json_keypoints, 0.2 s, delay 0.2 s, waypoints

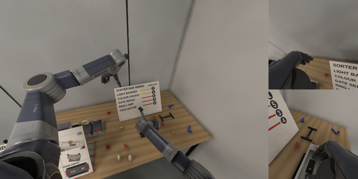R 572 -3 81, 34 21 -92, 49 -87 -2, 29, tips 14 16 124, 15 74 125, 7 45 63, -10 42 56, -22 42 51. L 636 286 384, 13 -8 -99, -36 -93 3, 96, tips 15 12 123, 21 -106 124, 4 -106 125, -13 -107 122, -28 -104 102. Base. Camera 119 21 756, 77 18 -61, 22 -98 0
{"right": {"points": [531.9, -28.8, 191.0, 560.4, 17.6, 81.4, 584.3, -24.6, 80.4], "thumb": [14.2, 16.2, 124.0], "index": [15.2, 74.3, 125.1], "middle": [6.5, 45.3, 62.8], "ring": [-9.9, 42.4, 56.1], "little": [-21.8, 41.8, 50.6]}, "left": {"points": [619.6, 296.1, 502.0, 614.7, 232.0, 385.3, 656.6, 340.1, 381.8], "thumb": [15.0, 12.0, 123.1], "index": [21.1, -105.7, 124.2], "middle": [4.0, -106.2, 125.3], "ring": [-12.6, -106.9, 121.5], "little": [-28.1, -104.4, 102.2]}, "base": [0.0, 0.0, 0.000]}

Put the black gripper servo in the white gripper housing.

{"right": {"points": [522.5, -31.0, 211.2, 550.3, 16.0, 101.4, 574.8, -27.4, 100.4], "thumb": [14.3, 15.6, 124.1], "index": [14.4, 78.1, 125.8], "middle": [6.5, 44.3, 66.3], "ring": [-9.5, 41.1, 57.5], "little": [-21.8, 40.8, 51.6]}, "left": {"points": [619.8, 295.8, 501.9, 615.0, 231.8, 385.1, 657.0, 339.9, 381.8]}, "base": [0.6, 0.0, 0.001]}
